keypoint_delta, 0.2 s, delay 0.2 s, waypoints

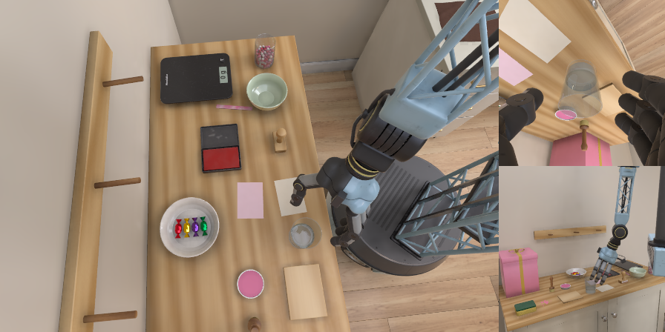R 159 661 116, -23 92 -32, 81 0 -59, 95, tips 0 -61 176, 30 57 178, 0 57 178, -30 57 178. Camera 777, 0 94 33, 100 0 0

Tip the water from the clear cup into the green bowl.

R503544503484474455463475470t500504500i500492500m500492500r500492500
